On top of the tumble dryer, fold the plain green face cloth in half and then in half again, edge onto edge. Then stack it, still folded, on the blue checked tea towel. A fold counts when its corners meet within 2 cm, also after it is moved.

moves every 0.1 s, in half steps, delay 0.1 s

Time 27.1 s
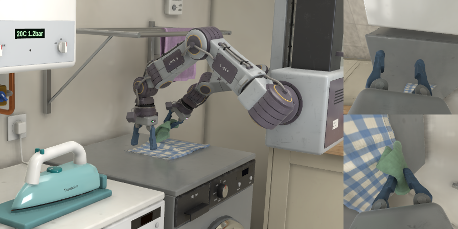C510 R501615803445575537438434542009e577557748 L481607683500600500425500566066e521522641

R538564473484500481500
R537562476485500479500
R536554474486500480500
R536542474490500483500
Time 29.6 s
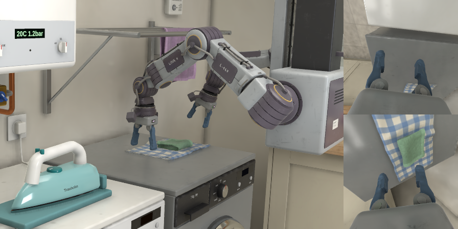C510 R528604784470593520422464552059e597538757 L481607683500600500425500566066e521522641

hold
hold
hold
hold
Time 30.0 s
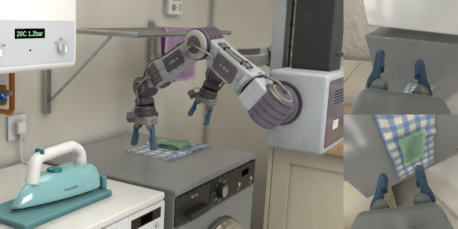C510 R528603784472594519422466552059e597537756 L481607683500600500425500566066e521522641

hold
hold
hold
hold
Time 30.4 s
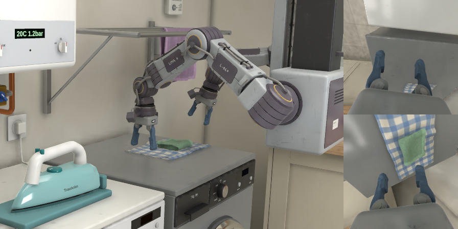C510 R528603784472594519422466552059e597537756 L481607683500600500425500566066e521522641

hold
hold
